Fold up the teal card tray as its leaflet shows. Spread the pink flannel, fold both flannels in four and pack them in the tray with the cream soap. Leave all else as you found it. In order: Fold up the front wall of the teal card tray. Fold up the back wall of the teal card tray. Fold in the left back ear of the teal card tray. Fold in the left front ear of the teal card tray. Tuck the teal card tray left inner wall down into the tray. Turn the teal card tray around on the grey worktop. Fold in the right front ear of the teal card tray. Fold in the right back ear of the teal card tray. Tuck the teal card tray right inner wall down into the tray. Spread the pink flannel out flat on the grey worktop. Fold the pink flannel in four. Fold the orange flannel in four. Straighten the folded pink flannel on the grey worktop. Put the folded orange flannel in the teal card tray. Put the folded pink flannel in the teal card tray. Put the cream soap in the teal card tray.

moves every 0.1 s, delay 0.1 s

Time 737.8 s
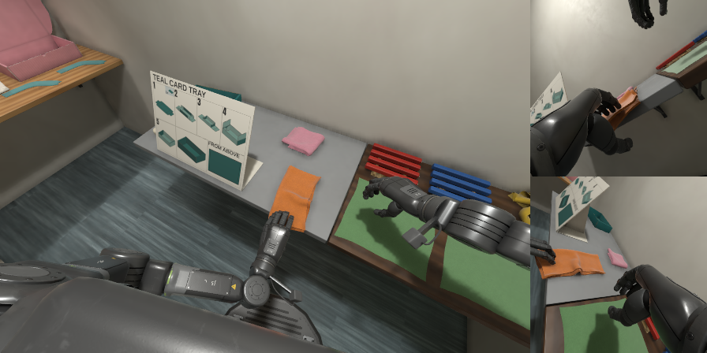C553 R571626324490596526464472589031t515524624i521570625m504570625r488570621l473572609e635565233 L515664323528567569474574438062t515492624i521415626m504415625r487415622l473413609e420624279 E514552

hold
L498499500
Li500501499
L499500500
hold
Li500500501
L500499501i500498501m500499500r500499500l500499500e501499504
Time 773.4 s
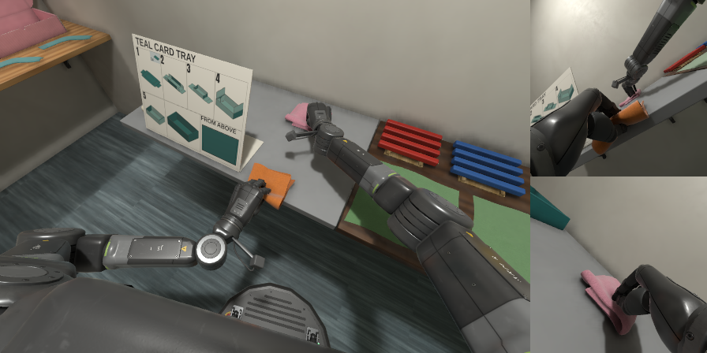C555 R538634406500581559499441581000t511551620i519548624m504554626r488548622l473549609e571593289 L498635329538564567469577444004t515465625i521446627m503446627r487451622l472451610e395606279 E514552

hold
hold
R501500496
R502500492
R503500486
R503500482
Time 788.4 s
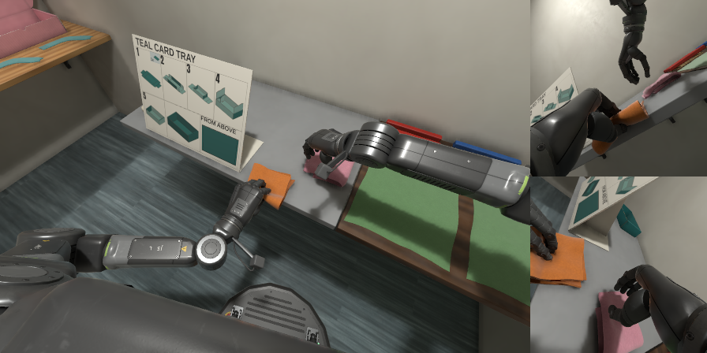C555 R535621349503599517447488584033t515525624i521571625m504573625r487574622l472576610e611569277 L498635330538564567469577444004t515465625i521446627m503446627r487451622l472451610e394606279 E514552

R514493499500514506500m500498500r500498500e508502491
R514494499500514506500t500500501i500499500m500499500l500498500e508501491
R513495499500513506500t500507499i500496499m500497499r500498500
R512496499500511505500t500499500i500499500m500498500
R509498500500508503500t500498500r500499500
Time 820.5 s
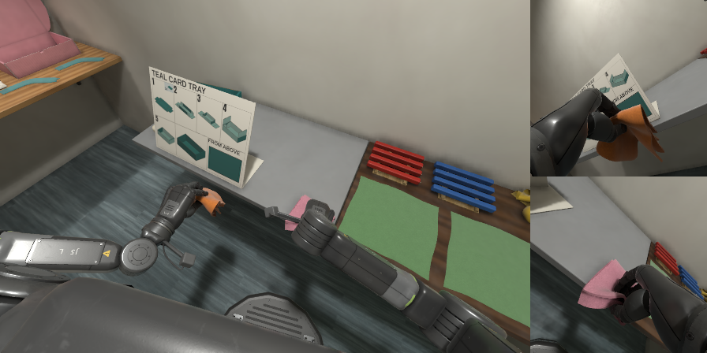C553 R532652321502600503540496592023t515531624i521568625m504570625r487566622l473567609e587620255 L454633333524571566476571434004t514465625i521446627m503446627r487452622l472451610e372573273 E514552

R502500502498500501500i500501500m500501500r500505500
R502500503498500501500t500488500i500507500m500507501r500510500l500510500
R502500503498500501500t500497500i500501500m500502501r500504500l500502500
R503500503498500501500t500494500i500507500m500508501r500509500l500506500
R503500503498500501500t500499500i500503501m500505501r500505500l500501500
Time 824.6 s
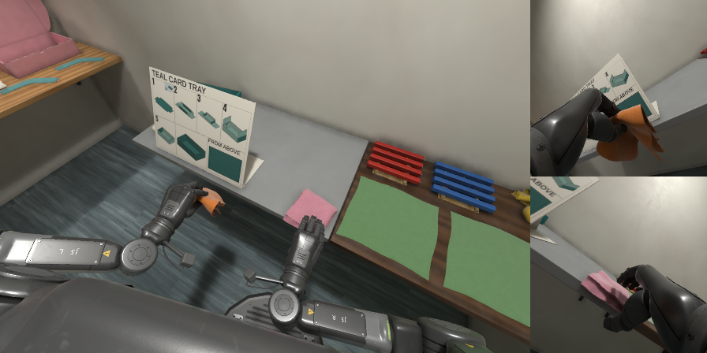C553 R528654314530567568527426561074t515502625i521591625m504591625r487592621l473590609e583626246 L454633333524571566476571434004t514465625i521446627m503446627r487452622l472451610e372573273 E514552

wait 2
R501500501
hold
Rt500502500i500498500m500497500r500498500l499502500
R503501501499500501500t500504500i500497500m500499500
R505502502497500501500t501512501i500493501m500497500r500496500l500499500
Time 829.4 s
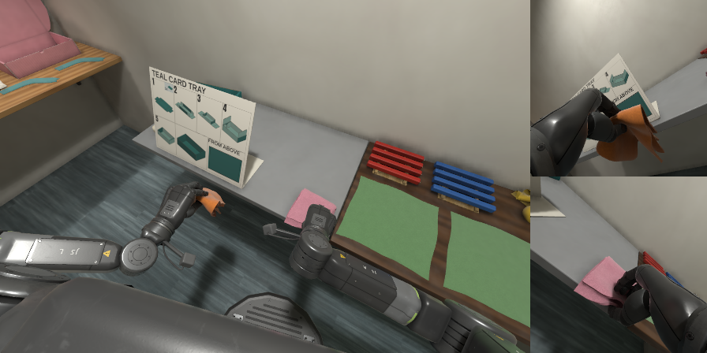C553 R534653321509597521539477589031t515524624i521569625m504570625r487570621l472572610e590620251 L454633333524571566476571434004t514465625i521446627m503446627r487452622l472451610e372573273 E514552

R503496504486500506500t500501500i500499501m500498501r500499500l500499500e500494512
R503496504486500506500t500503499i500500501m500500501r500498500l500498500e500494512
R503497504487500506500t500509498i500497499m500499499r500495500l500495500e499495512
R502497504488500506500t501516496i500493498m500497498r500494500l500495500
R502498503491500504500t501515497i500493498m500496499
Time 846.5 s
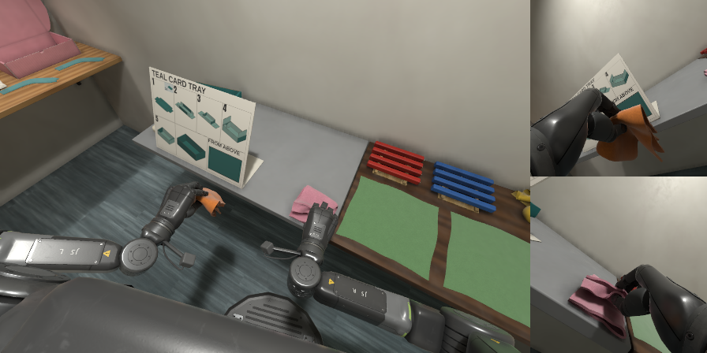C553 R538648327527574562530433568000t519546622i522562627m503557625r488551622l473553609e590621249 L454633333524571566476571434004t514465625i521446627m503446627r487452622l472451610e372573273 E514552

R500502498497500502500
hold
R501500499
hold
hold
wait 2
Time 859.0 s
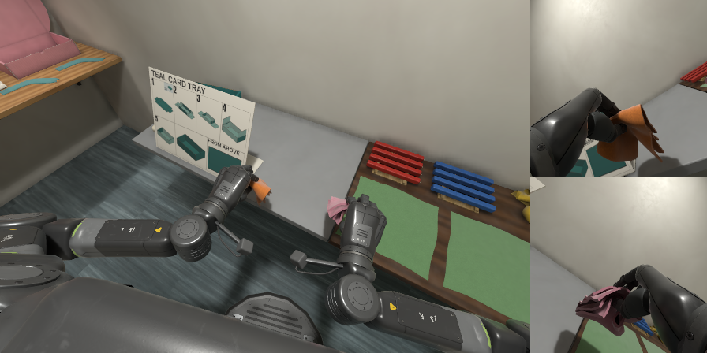C553 R552618315528567569525425562003t516540623i526558626m503558626r487551622l473552609e608611243 L490618335532570563469571437004t515465625i521446627m503446627r487452622l472451610e388596286 E514552

hold
hold
L500499501
R500500500
L500500501
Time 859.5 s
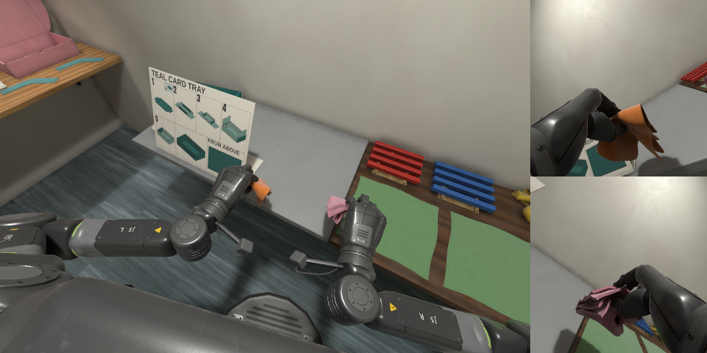C553 R552618315528567569525426562003t516540623i526558626m503558626r487550622l473552609e608611243 L490618335532570563469571437004t515465625i521446627m503446627r487452622l472451610e388596286 E514552

hold
hold
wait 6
Le500505494
L501499500e501514482
Le503523472
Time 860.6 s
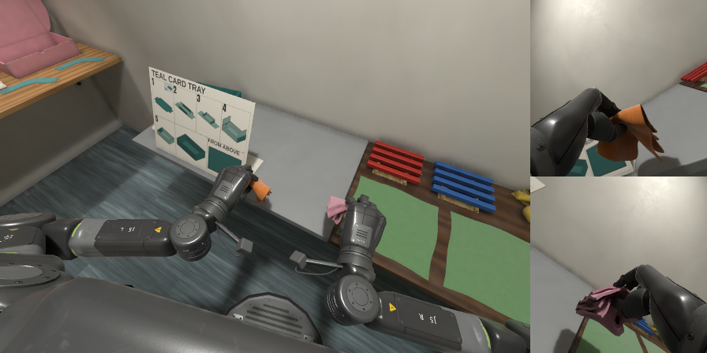C553 R552618315528567569525426562003t516540623i526558626m503558626r487550622l473552609e608611243 L490618336532570564469571437004t515465625i521446627m503446627r487452622l472451610e388596285 E514552

Le505526467
Le507527464
Le510526463
Le514526461
Le518526460
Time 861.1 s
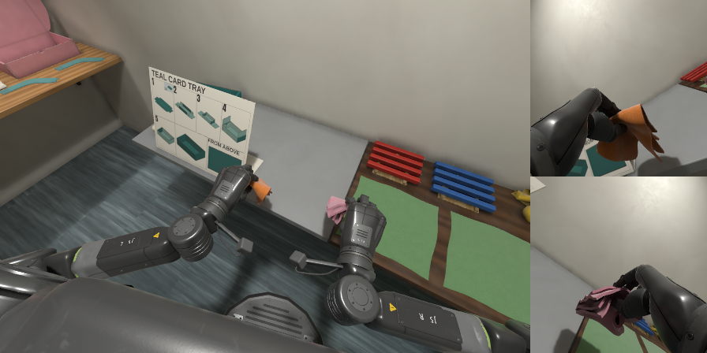C553 R552618315528567569525426562003t516540623i526558626m503558626r487550622l473552609e608611243 L490618335532571563469571437004t515465625i521446627m503446627r487452622l472451610e391608270 E514552

Le521525459
Le524524460
Le527522462
Le530520463
L500499501e532518465
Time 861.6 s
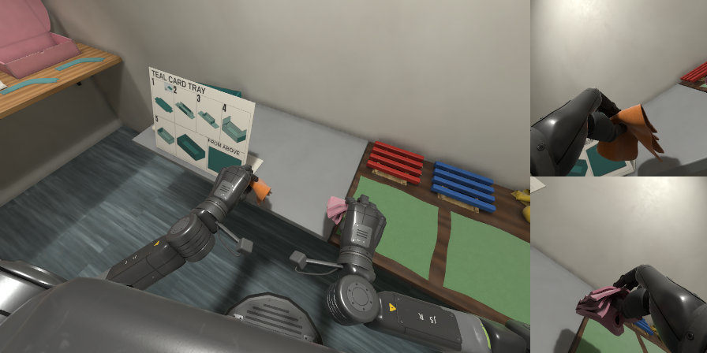C553 R552618315528567569525425562003t516540623i526558626m503558626r487550622l473552609e608611243 L490618336532571563469571437004t515465625i521446627m503446627r487452622l472451610e401620251 E514552

Le533515467
Le532512472
hold
hold
hold
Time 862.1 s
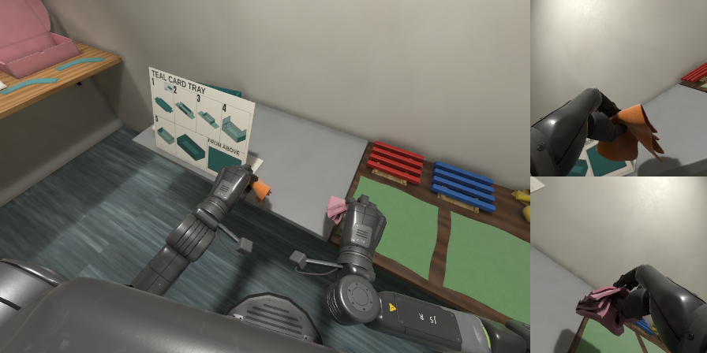C553 R552618315528567569525425562003t516540623i526558626m503558626r487550622l473552609e608611243 L490618336532570563469571437004t515465625i521446627m503446627r487452622l472451610e415627237 E514552

hold
hold
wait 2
Re499503493
R500499501500499500500e494511482
Re489517472 Le503501497
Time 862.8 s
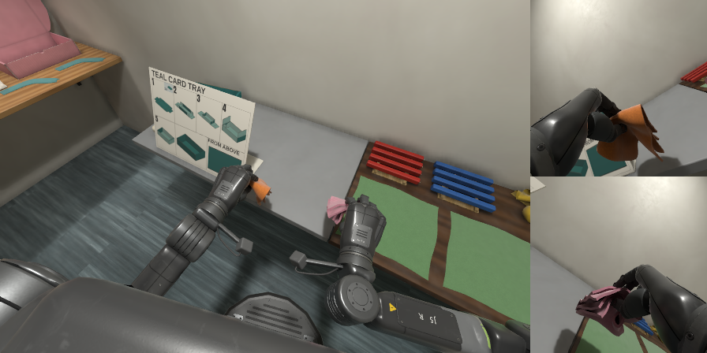C553 R552618315528567569525425562003t516540623i526558626m503558626r487550622l473552609e608612242 L490618336532570563469571437004t515465625i521446627m503446627r487452622l472451610e415626237 E514552

Re485519468
Re482518468
Re480517468
R500500501e477517468
Re475515468
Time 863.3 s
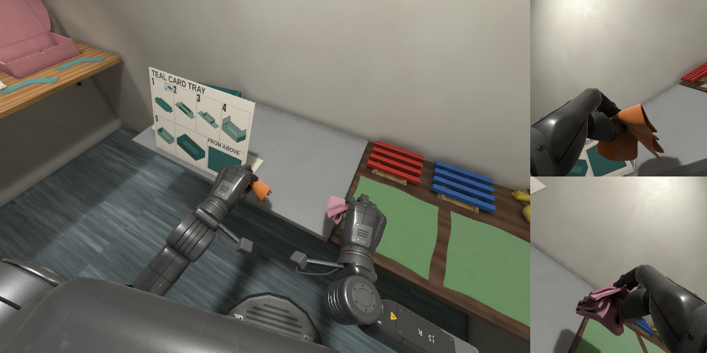C553 R552618315528567569525426562003t516540623i526558626m503558626r487550622l473552609e600620228 L490618336532570563469571437004t515465625i521446627m503446627r487452622l472451610e416627237 E514552

Re473514470 L500500501
hold
Re491504490
hold
hold
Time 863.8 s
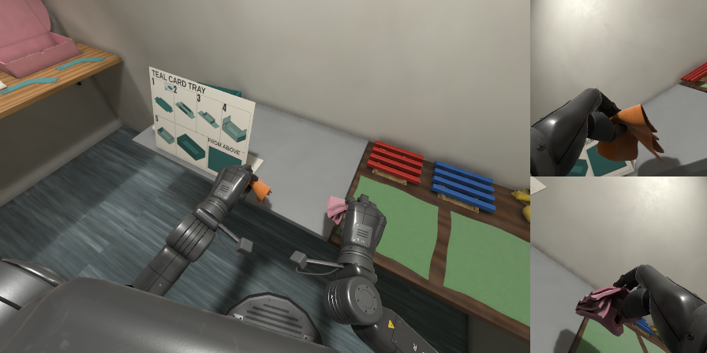C553 R552618315528567569525425562003t516540623i526558626m503558626r487550622l473552609e591625217 L490618336532570564469571437004t515465625i521446627m503446627r487452622l472451610e416627237 E514552

hold
hold
hold
hold
hold
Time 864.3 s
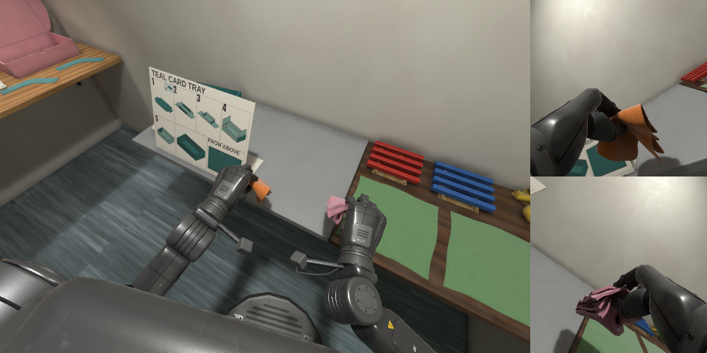C553 R552618315528567569525425562003t516540623i526558626m503558626r487550622l473552609e591625216 L490618336532570563469571437004t515465625i521446627m503446627r487452622l472451610e416627237 E514552

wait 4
B500500499
B499501494
B499502486
B498504478
B497505470
B496506462
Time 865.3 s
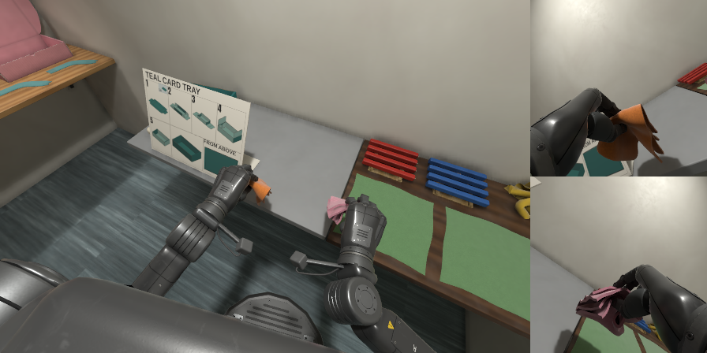C553 R552618315528567569525425562003t516540623i526558626m503558626r487550622l473552609e590625216 L490618336532570564469571437004t515465625i521446627m503446627r487452622l472451610e416627237 E514552

B496507455
B495508448
B495509442
B494510435
B494511430
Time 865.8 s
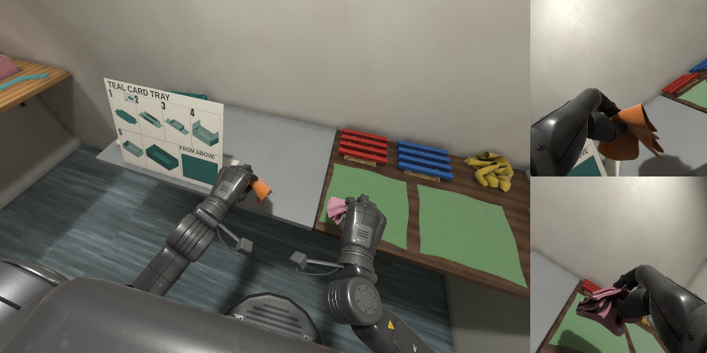C553 R552618315528567569525425562003t515540623i526558626m503558626r487551622l473552609e591625216 L490618336532570563469571437004t515465625i521446627m503446627r487452622l472451610e416627237 E514552

B493512426
B493513421
R500500501 B493514417
Ri493478491 B493514414
B493514412
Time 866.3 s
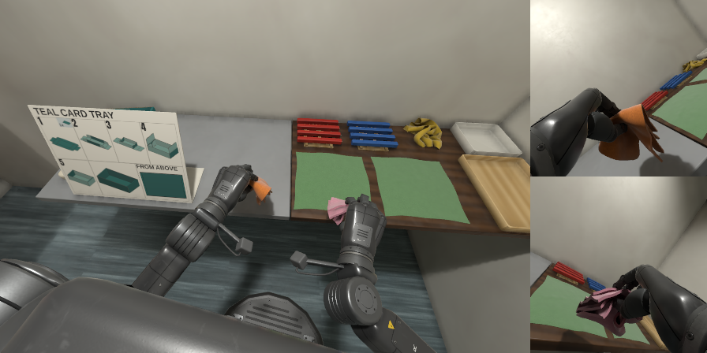C553 R552618315528567569525425562002t514540623i526557626m503559626r487551622l473552609e591625216 L490618336532570564469571437004t516464625i521446627m503446627r487452622l472451610e416627237 E514552

B492514411
Rt505533483m502488495l500499500 B492514411
Rr501498499 B492514411
Rm501487494 B493514412
B493514412
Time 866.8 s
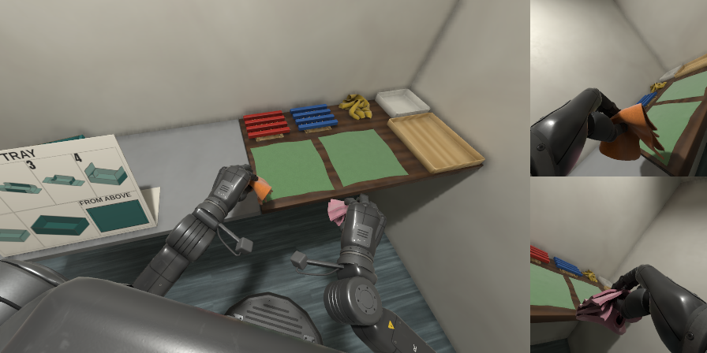C553 R552618315528567569525425562002t514540624i528556626m504559626r487551622l473551609e591625216 L490618336532570564469571437003t517464625i521446627m503446627r488452621l472451610e416627237 E514552

B493514415
B493513419
B493512424
B493512426
B493511431
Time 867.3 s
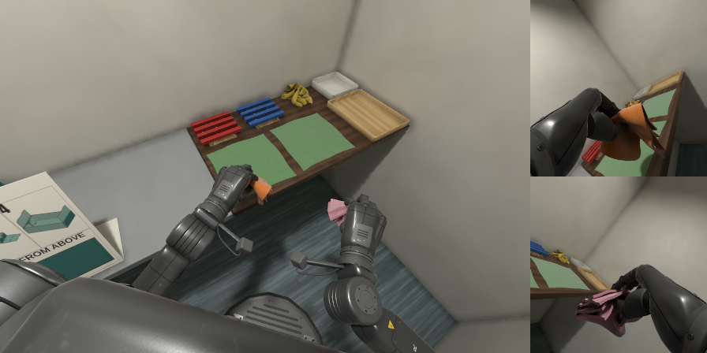C553 R552618315528567569525425562002t513540623i527555626m503559627r488551622l473551609e591625216 L490618336532570563469571437003t517464625i521445627m503447627r488452621l472451610e416627237 E514552

B494510436
B495509443
B496508451
B496507458
B497506465
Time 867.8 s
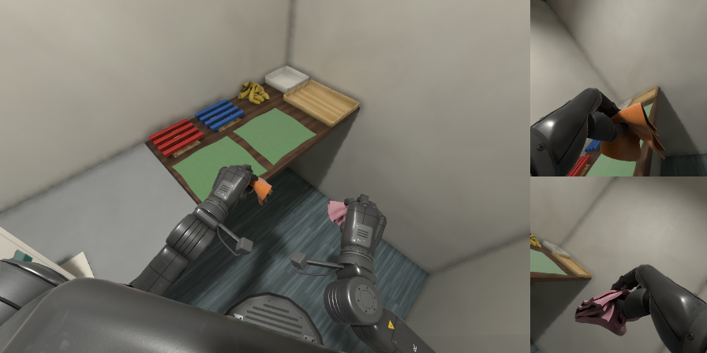C553 R552618315528567569525425562001t512540623i527555626m503559627r487551622l473551609e591625216 L490618336532570563469571437003t518464625i521445627m503447627r488453621l472451610e416627237 E514552

B497504472
B498503480
B499502489
hold
hold
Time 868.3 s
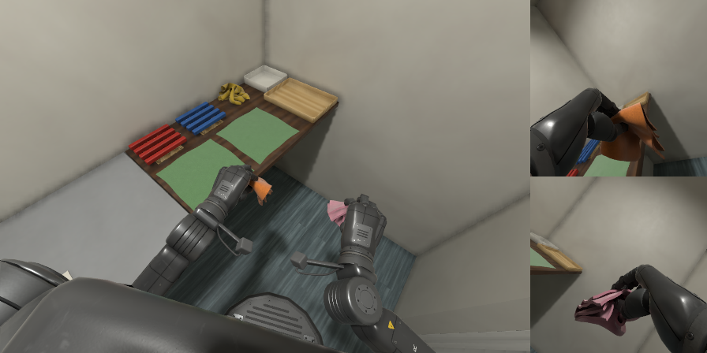C553 R552618315528567569525425562001t512540623i527554626m503559627r487552622l473551609e591625216 L490618336532570564469571437003t518464625i521445627m503447626r488453621l472451610e416627237 E514552

hold
hold
hold
hold
hold
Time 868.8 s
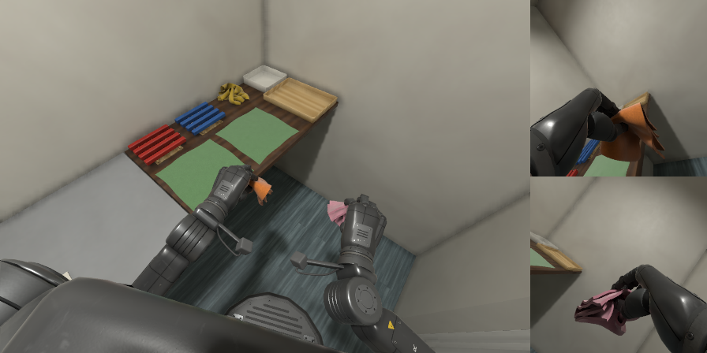C553 R552618315528567569525425562001t512540623i527554626m503559627r487552622l473551609e591625216 L490618336532570563469571437003t518464625i521445627m503447626r488453621l472451610e416627237 E514552

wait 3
B499501500
B496502500
B492504500
B488506500
B484508500
B480510500
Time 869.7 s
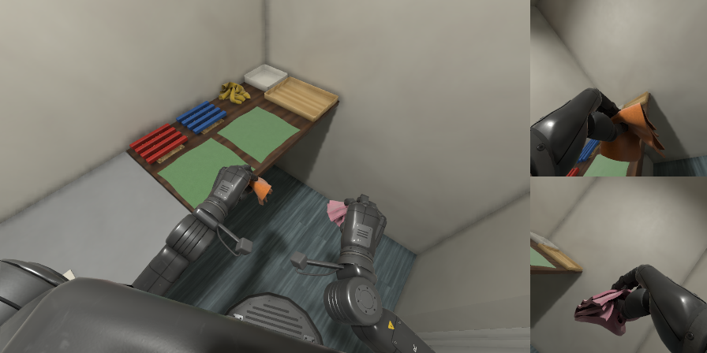C553 R552618315528567569525426562001t512540623i527554626m503559627r487552622l473551609e590625216 L490618336532571563469571437003t518464625i521445627m503447626r488453621l472451610e416627236 E514552

B476511500
B472514500
B469515499
B465518499
B462519500
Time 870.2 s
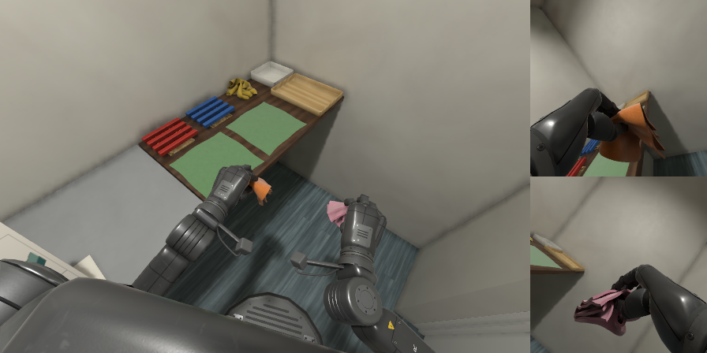C553 R552618315528567569525425562001t512540623i527554626m503559627r487552622l473551609e590625216 L490618336532571563469571437003t518464625i521445627m503447626r488453621l472451610e416627236 E514552

B458521500
B455522500
B452524500
B450525500
B446527500
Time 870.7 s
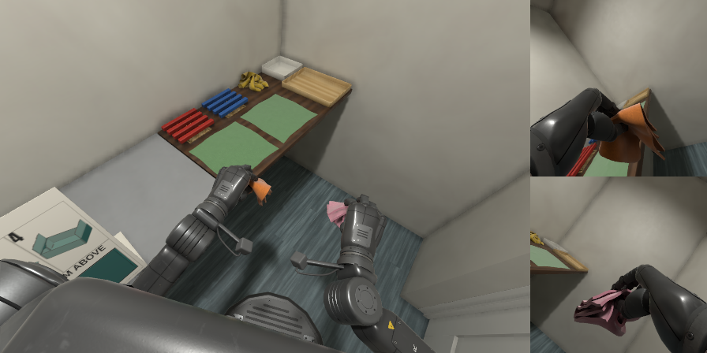C553 R552618315528567569525425562001t512540623i527554626m503559627r487552622l473551609e591625216 L490618336532570563469571437003t518464625i521445627m503447626r488453621l472451610e416627237 E514552

B444528500
B441529500
B439530499
B438531499
B435532500
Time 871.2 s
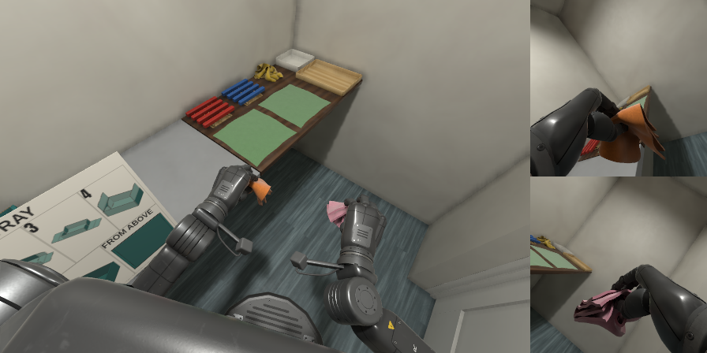C553 R552618315528567569525425562001t512540623i527554626m503559627r487552622l473551609e591625216 L490618336532570564469571437003t518464625i521445627m503447626r488453621l472451610e416627237 E514552

B434533500
B432534500
B432534499
B431534500
B429535500
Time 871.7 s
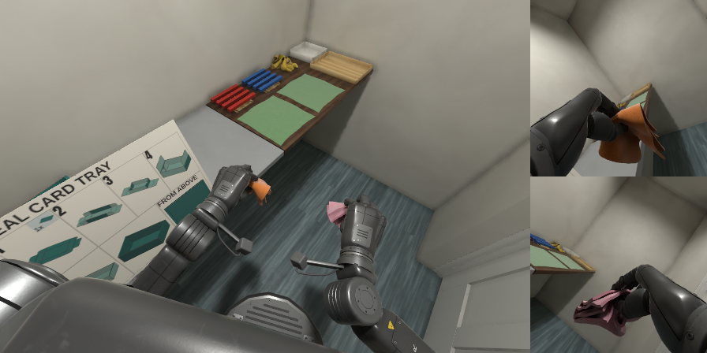C553 R552618315528567569525425562001t512540623i527554626m503559627r487552622l473551609e591625216 L490618336532570564469571437003t518464625i521445627m503447626r488453621l472451610e416627237 E514552

B429535500
B429535499
B429535500
B430535500
B431535500
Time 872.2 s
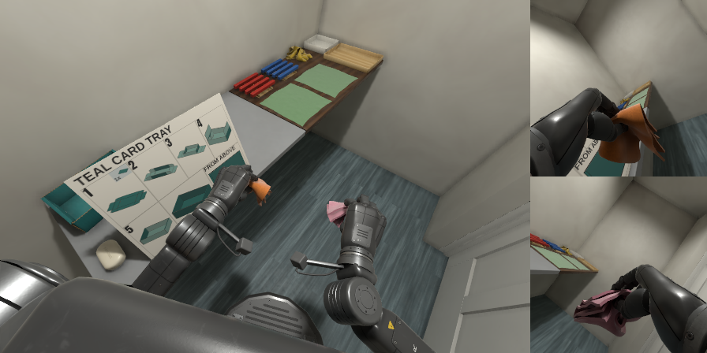C553 R552618315528567569525425562001t512540623i527554626m503559627r487552622l473551609e591625216 L490618336532570563469571437003t518464625i521445627m503447626r488453621l472451610e416627237 E514552

B430535499
B431534500
B434533500
B436532500
B436532499
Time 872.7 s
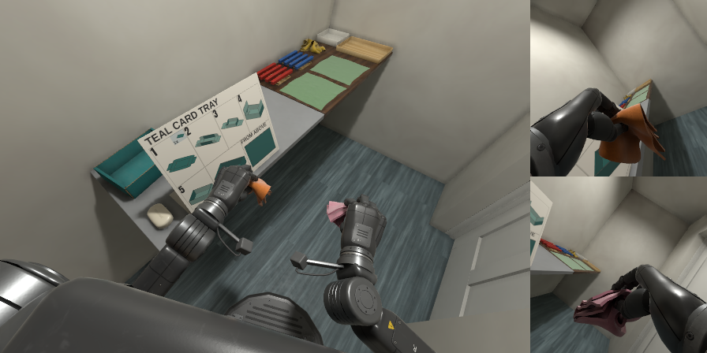C553 R552618315528566569525425562001t512540623i527554626m503559627r487552622l473551609e591625217 L490618336532570564469571437003t518464625i521445627m503447626r488453621l472451610e416627237 E514552

B439530500
B440529500
B443528500
B446527499
B449526500
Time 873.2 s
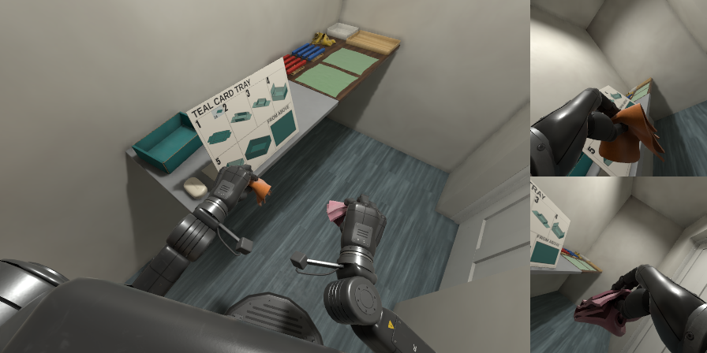C553 R552618315528567569525425562001t512540623i527554626m503559627r487552622l473551609e591625216 L490618336532570564469571437003t518464625i521445627m503447626r488453621l472451610e416627237 E514552

B450525500
B454523500
B457521500
B461519500
B464518500
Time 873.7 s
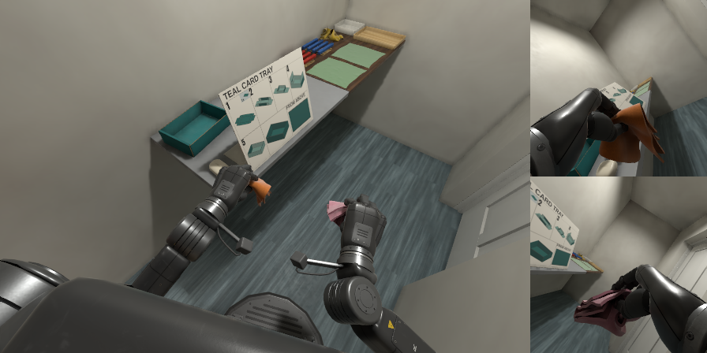C553 R552618315528566569525425562001t512540623i527554626m503559627r487552622l473551609e591625217 L490618336532570564469571437003t518464625i521445627m503447626r488453621l472451610e417627237 E514552

B467517499
B471515500
B475512500
B479510500
B483508500
